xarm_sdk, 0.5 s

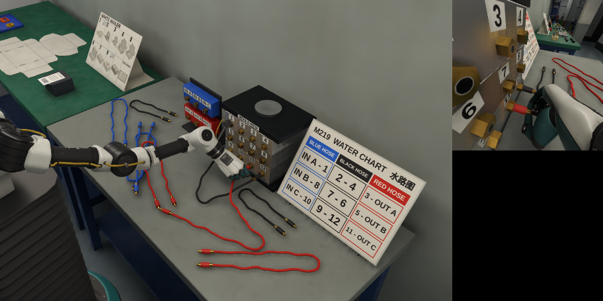R 652 -523 896, 48 -12 -87, -24 -97 0, 0, tips 16 38 104, 18 59 108, 6 44 67, -10 41 59, -22 41 54. Base. Camera -370 -1195 2010, 62 46 -64, 60 -80 1
arm.set_servo_cartesian([652.3, -523.2, 895.7, -180.0, -30.0, -13.9])
arm.set_gripper_position(0)
arm.move_thumb(15.8, 38.0, 103.8)
arm.move_index(18.2, 58.7, 108.0)
arm.move_middle(6.4, 44.2, 67.1)
arm.move_ring(-9.8, 40.8, 59.5)
arm.move_little(-21.6, 40.7, 53.7)
base.move(0.0, 0.0, 0.0)

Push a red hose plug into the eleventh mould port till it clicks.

arm.set_servo_cartesian([655.2, -522.0, 895.1, -179.9, -30.2, -13.6])
arm.set_gripper_position(97)
arm.move_thumb(17.8, 28.0, 106.6)
arm.move_index(17.4, 64.5, 107.7)
arm.move_middle(6.5, 43.3, 75.2)
arm.move_ring(-9.6, 40.1, 68.4)
arm.move_little(-21.1, 39.7, 58.3)
base.move(0.1, 0.0, 0.0)
